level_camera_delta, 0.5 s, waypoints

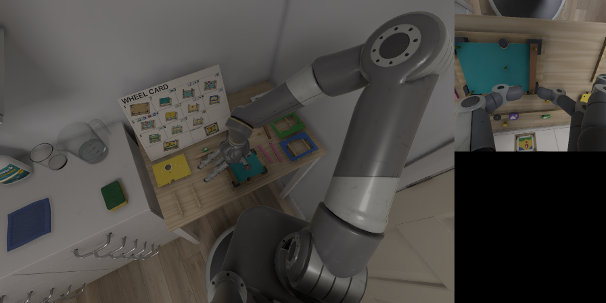R 14 802 364, -11 99 -5, -90 -12 -42, 23, tips 0 -24 158, 30 121 161, 0 22 160, -30 123 158. Base. Head 20 62. Camera 860, 0 88 47, 100 0 0

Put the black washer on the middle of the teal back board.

R522509641505526487501t500499500i500504497m500500500r500502499 B500500500
